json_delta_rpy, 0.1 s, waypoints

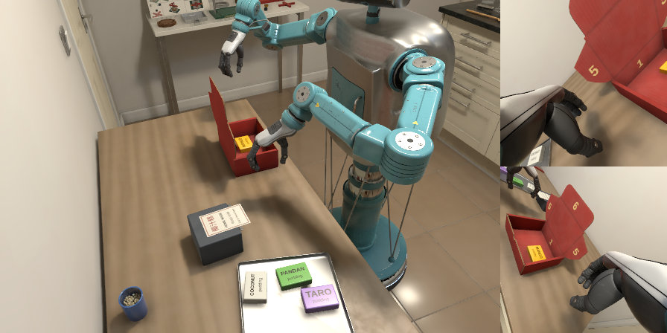R 430 -291 201, 0 0 -100, 90 43 0, 27, tips 15 26 125, 21 68 126, 4 68 125. L 473 164 120, 2 -1 -100, -99 12 -2, 62, tips 15 -8 125, 21 -85 126, 4 -85 125. Base. Camera 763 948 769, -22 -75 -62, -94 33 -6

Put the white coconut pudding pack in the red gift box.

{"right": {"position": {"x": -0.9, "y": 0.4, "z": -0.1}, "rotation": {"roll": 0.0, "pitch": 0.0, "yaw": 0.5}, "grip": 0.27, "thumb": {"thumb_x": 0.1, "thumb_y": -0.1, "thumb_z": 0.0}, "index": {"index_x": 0.0, "index_y": 0.1, "index_z": 0.0}, "middle": {"middle_x": 0.0, "middle_y": -0.5, "middle_z": 0.0}}, "left": {"position": {"x": 48.8, "y": 110.1, "z": -10.0}, "rotation": {"roll": 0.0, "pitch": 0.3, "yaw": -5.6}, "grip": 0.64, "thumb": {"thumb_x": 0.0, "thumb_y": 0.3, "thumb_z": 0.0}, "index": {"index_x": 0.0, "index_y": -0.2, "index_z": 0.0}, "middle": {"middle_x": 0.0, "middle_y": -0.2, "middle_z": 0.0}}, "base": {"forward": 0.1, "left": 0.4, "turn_left": 0.0}}
